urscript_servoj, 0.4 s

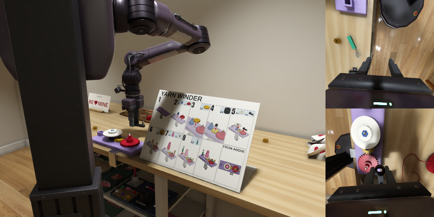R joints 65 55 -95 118 -73 -25 -84, 339 -201 109, 1 0 -100, 80 -60 0, 29. L joints 80 38 -102 96 -72 -10 15, 455 158 131, 0 0 -100, -74 68 0, 52. Torso joints 852. Base. Camera -717 -160 482, 95 -16 -28, -17 -99 -2
servoj([1.1296, 0.9686, -1.6612, 2.0657, -1.2673, -0.4394, -1.4633]) # right
rq_move(188) # right
servoj([1.3895, 0.6574, -1.7847, 1.6805, -1.2624, -0.1804, 0.2692]) # left
rq_move(135) # left
set_torso([0.852])
set_base([0.000, 0.000, 0.0000])

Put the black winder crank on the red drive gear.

servoj([1.1236, 0.9117, -1.7579, 2.1478, -1.2408, -0.5292, -1.1940]) # right
rq_move(207) # right
servoj([1.3883, 0.6549, -1.7854, 1.6765, -1.2612, -0.1804, 0.2676]) # left
set_base([0.000, 0.000, -0.0001])
